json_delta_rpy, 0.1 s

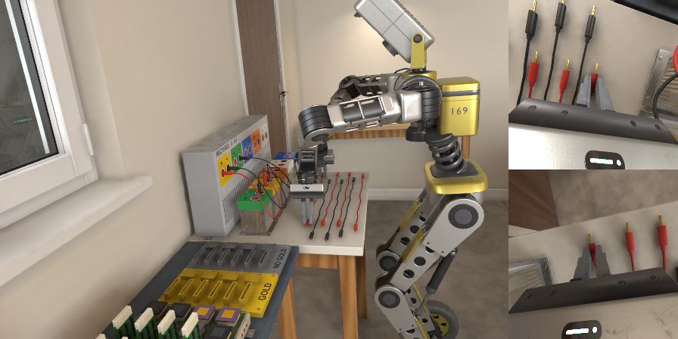R 412 -295 15, 1 -43 -90, -100 -3 0, 10. L 395 203 15, -1 42 -91, 100 3 0, 10. Base. Camera 144 1418 579, 31 -91 -29, -95 -29 -11

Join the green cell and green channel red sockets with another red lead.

{"right": {"grip": 0.00}, "left": {"grip": 0.00}}
